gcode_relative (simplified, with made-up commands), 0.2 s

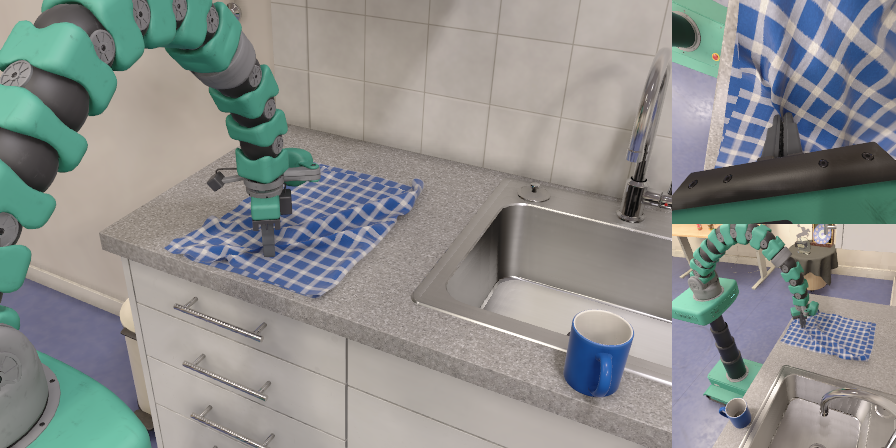R 621 18 15, 2 0 -100, 82 57 2, 2. Camera -257 -625 713, 74 43 -51, 49 -87 -1

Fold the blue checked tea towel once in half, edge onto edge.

G91 G1 X-2.8 Y-2.0 Z-0.2 A0.0 B0.0 C0.0 S0.0
